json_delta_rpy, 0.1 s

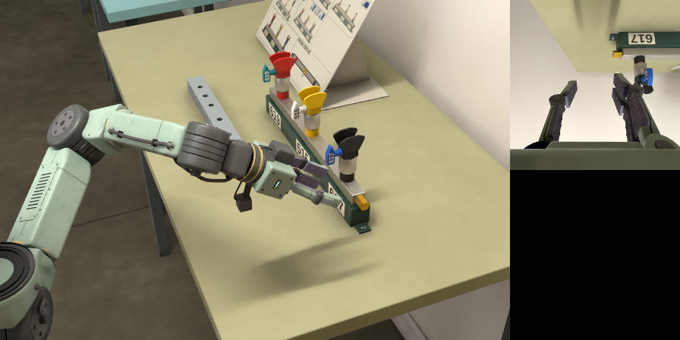R 780 -21 187, 82 -2 -57, 2 100 0, 60. Base. Camera 385 -838 921, 25 75 -61, 94 -35 -5

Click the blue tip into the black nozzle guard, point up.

{"done": true}
